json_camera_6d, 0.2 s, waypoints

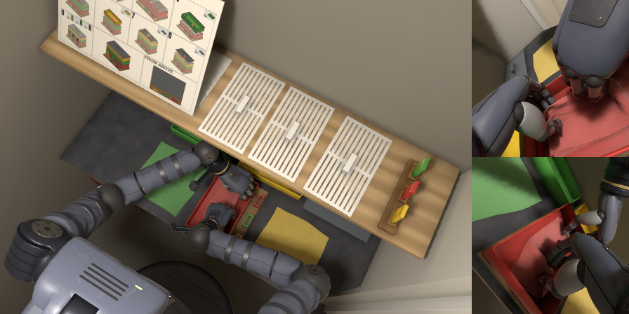R -54 209 1356, 17 44 88, 21 -89 41, 26, tips 15 26 124, 21 67 125, 4 67 125, -13 67 122, -28 68 109. L 3 118 1391, 3 37 93, -86 -46 21, 27, tips 15 -26 124, 21 -68 125, 4 -67 125, -12 -68 122, -28 -67 110. Base. Camera 2115, 3 -35 -94
{"right": {"position": [-0.054, 0.209, 1.356], "rotation": [-0.961, -0.118, 0.249, 0.215, -0.888, 0.407], "gripper": 0.026, "thumb": [0.015, 0.026, 0.124], "index": [0.021, 0.067, 0.125], "middle": [0.004, 0.067, 0.125], "ring": [-0.013, 0.067, 0.122], "little": [-0.028, 0.068, 0.109]}, "left": {"position": [0.003, 0.118, 1.391], "rotation": [-0.505, 0.807, -0.306, -0.863, -0.458, 0.214], "gripper": 0.027, "thumb": [0.015, -0.026, 0.124], "index": [0.021, -0.068, 0.125], "middle": [0.004, -0.067, 0.125], "ring": [-0.012, -0.068, 0.122], "little": [-0.028, -0.067, 0.110]}, "base": [0.000, 0.000, 0.000]}

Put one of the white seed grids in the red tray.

{"right": {"position": [-0.054, 0.209, 1.356], "rotation": [-0.961, -0.119, 0.248, 0.215, -0.888, 0.407], "gripper": 0.027, "thumb": [0.014, 0.025, 0.124], "index": [0.021, 0.067, 0.125], "middle": [0.004, 0.068, 0.125], "ring": [-0.013, 0.068, 0.122], "little": [-0.027, 0.070, 0.110]}, "left": {"position": [0.003, 0.118, 1.391], "rotation": [-0.505, 0.807, -0.306, -0.863, -0.458, 0.214], "gripper": 0.026, "thumb": [0.015, -0.026, 0.124], "index": [0.021, -0.068, 0.125], "middle": [0.004, -0.068, 0.125], "ring": [-0.012, -0.068, 0.121], "little": [-0.028, -0.069, 0.109]}, "base": [0.000, 0.000, 0.000]}
